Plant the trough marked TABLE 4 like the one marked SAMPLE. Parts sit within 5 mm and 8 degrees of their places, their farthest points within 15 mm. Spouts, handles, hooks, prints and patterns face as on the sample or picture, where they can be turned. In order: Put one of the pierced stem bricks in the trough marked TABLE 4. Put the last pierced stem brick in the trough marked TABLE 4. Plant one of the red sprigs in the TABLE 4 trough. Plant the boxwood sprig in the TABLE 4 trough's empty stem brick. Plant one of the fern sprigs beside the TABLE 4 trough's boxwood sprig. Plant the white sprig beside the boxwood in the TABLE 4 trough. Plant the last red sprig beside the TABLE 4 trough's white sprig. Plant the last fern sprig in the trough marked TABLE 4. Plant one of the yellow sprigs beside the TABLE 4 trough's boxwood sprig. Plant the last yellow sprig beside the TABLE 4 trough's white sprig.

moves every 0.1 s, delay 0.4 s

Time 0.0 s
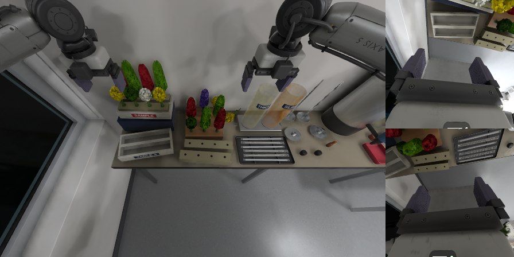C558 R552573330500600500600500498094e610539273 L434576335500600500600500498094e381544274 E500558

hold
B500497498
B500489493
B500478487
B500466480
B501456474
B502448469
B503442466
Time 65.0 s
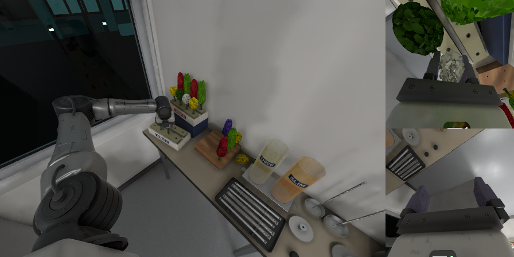C544 R608578221500600500539500408094e580543145 L465645399498598522599500512038e397579351 E566545

L500508497
hold
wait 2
L500504498499500499522
L500500498e499504499
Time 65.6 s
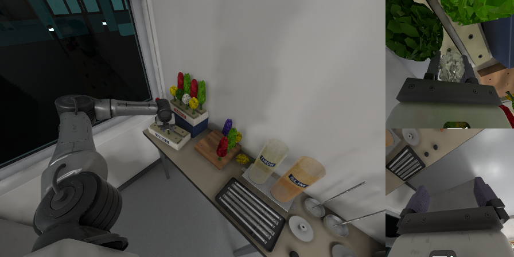C544 R608578221500600500539500408094e580543145 L465648399497598522599500512037e398578352 E566545

hold
L500499499499500500500
L500499500
hold
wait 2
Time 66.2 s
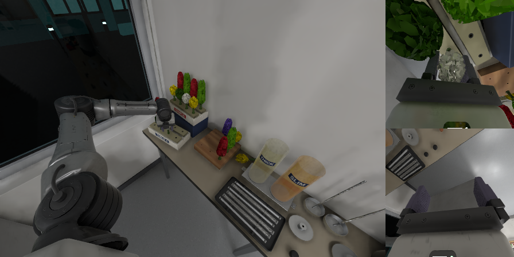C545 R608577221500600500539500408094e580543145 L465648398498598522599500512047e397579352 E566545

hold
L500491500
L500482500
L500471500
L500464500
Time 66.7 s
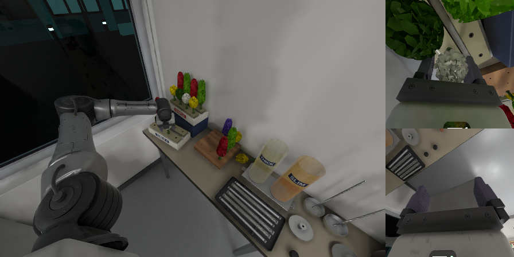C545 R608577221500600500539500408094e580543145 L465648398497598521599500512059e397579352 E566545

L500468500
L503478499500501500492
L511486493499504500500
L521488487499507500500e509501506
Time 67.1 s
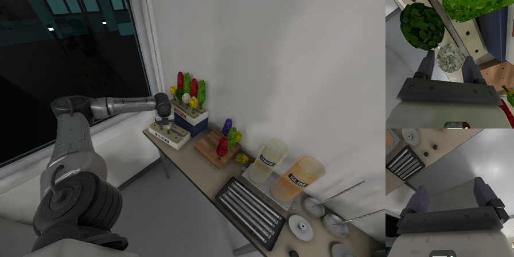C545 R608577221500600500539500408094e580543145 L465638398498598521599500512059e396579351 E566545

L533488481499511501500e516499511
L541487477498514501500e522498514
L546487475497516501493
L547487475497517501500
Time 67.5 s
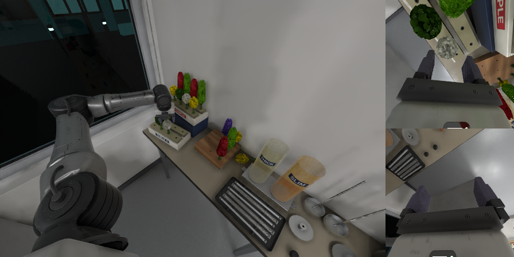C545 R608577221500600500539500408094e580543145 L468629396498598520600500508059e395578351 E566545

L548487476498517501500
L547488476498517500500
L548490475497518500500
L548491474497518501500
